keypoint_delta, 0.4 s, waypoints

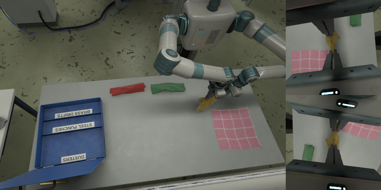R 459 998 499, 2 100 2, 16 1 -99, 2. L 537 1017 514, -25 97 -3, -16 -1 99, 7. Base. Camera 2045, 3 89 45, 100 -4 0

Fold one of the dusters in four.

R500498504501500495500500504 L500498504500501504501500495 B499500499
